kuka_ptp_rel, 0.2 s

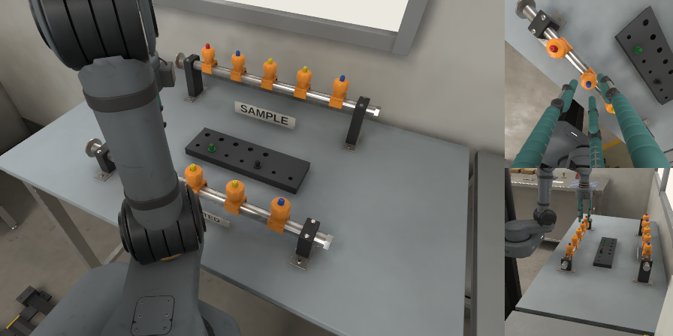R joints -29 -15 -2 113 -23 81 111, 381 254 145, 0 1 -100, 100 0 0, 48. Torso joints 675. Base. Camera 2 -161 600, 64 30 -71, 43 -90 1

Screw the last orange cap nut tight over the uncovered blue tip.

PTP_REL {A1 1.78, A2 -1.26, A3 0.58, A4 -9.30, A5 -4.28, A6 10.99, A7 -10.13}
GRIP(69.5)
